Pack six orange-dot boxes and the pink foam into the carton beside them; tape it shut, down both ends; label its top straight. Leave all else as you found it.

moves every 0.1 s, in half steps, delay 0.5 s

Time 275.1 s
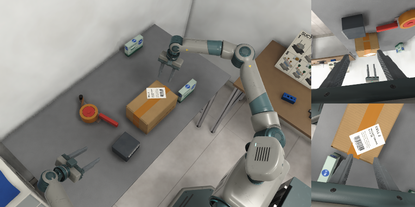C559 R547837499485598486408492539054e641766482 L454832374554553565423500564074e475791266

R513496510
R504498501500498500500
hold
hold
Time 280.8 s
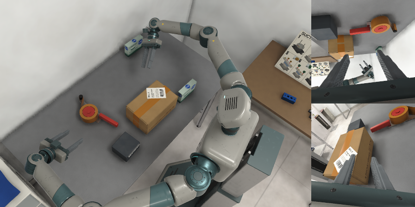C559 R517844518480549415437560549042e605791537 L430832397543553573414500551074e468790294

R496516459465530479500
R496520461465530479500e530530500
R493522465465530479495e524530500
R493526467465528479500
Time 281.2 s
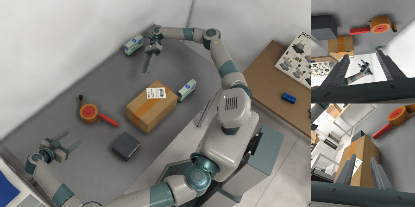C559 R517847509470532410455578543034e613798538 L430832397543553573414500551074e468790294

R492530471465530479500
R490532470465530479500
R490532472465530479495
R492534473465528479500
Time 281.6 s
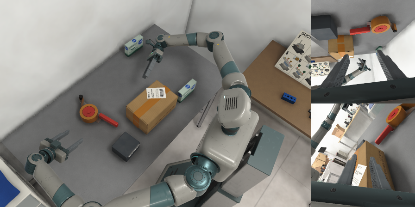C559 R516850502459519411472590533029e619802539 L430832397543553573414500551074e468791294

R491532476467528479500
R494524483476520484500
hold
hold
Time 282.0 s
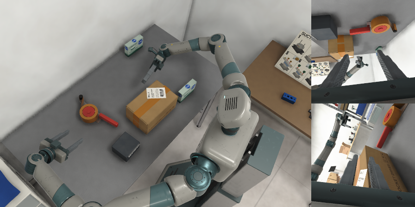C559 R514854498448510415486597520029e622806538 L430832397543553573414500551074e468791294

hold
hold
hold
hold
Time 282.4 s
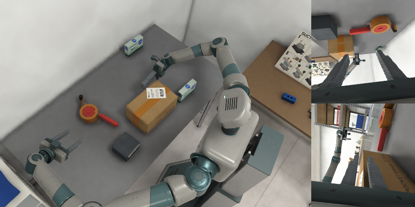C559 R513859494436501423500600502024e627812537 L430832397543553573414500551074e468791294

R500498498
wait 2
R508498489500502502492
R513498482498504502491
R517498478
R517498480
R512498488500502502500
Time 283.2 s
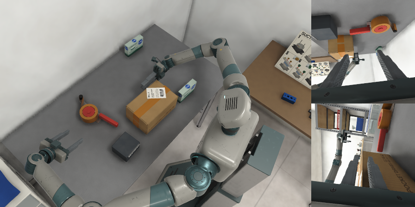C559 R512860494435501424500600501024e627812537 L430832397543553573414500551074e468791294

hold
hold
hold
hold
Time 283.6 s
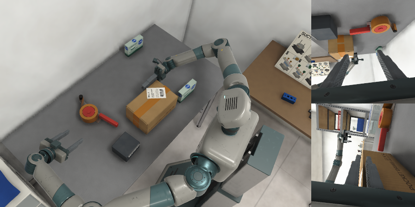C559 R514860491434500425500600500015e630813537 L430832397543553573414500551074e468791294

R505498495500500500485
hold
hold
hold
R503494496
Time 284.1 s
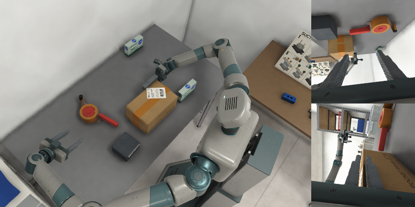C559 R515860491433499425499600500015e631813537 L430833397543553573414500551074e468791294

R505490497
R505486497
R504482499
R504478499
R502476500
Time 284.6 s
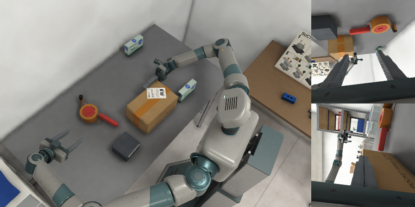C559 R515860491433499426499600500000e631813537 L430832397543553573414500551074e468791294

R502478500
hold
hold
R500490500
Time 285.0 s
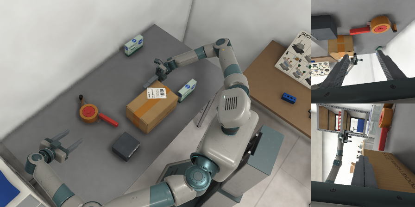C559 R515858491433500425499600500000e632812537 L430832397543553573414500551074e468791294

hold
hold
hold
R502492498505500507500e494496501 L539504522500502500500
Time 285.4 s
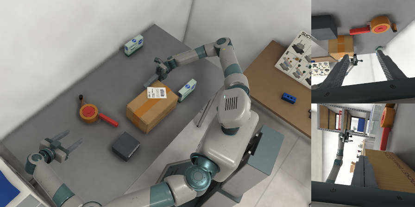C559 R516857491434500425499600500000e632811537 L430832397543553573414500551074e468791294

R504490499514500514500e496498501 L576512547500506500500
R504490499519502521500 L609516568500508500500
R506490499523502526500 L621518574500508500500
R507492497523502526500 L625518575502508500500
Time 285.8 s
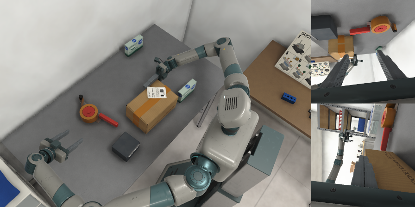C559 R515856491434500425499600500000e632811537 L430832397543553573414500551074e468791294

R509494495523500526500 L625518575502510500497e493506521
R509496495523500526500 L622518576502510500500
R509498495523500526500 L622518576500510500500
R511498496523500526500 L622518576500508500500
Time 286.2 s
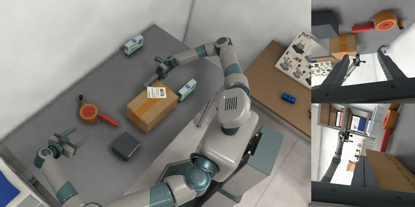C559 R515855491434500425491599508000e633810537 L441835405545554571416500554074e468791293

R513498496523500526500 L622518576500508498500
R515500494523500526500e502504498 L622518576502508498500e483508558
R515500494525498526500 L622518576500510498500
R513500494525498526500 L625518575500510500500
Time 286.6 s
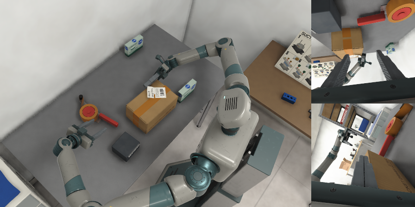C559 R516854491433500425477595520000e635811537 L460838417549553569418500558071e467792295

R513500494523498524500 L622518576500510500500
R511502494516498516500 L621520574502508500500
R511502496509498509500 L617520574502508500500
L607526572e492504594
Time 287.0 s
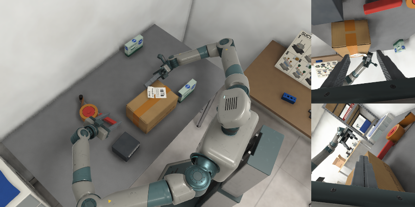C559 R517853491433499426463587532000e636812537 L479841430552553567421500561071e465794302

L595530570500504500500
L581534568
L572536563
L559538553
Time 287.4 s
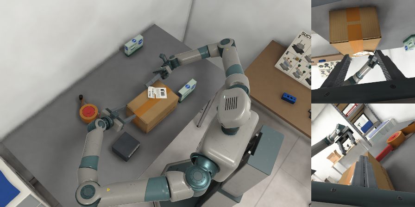C559 R518853490433499426453578541000e638812537 L498845443556553564424500566071e463794314

L544538543
L528536526
L514528512
L506518501
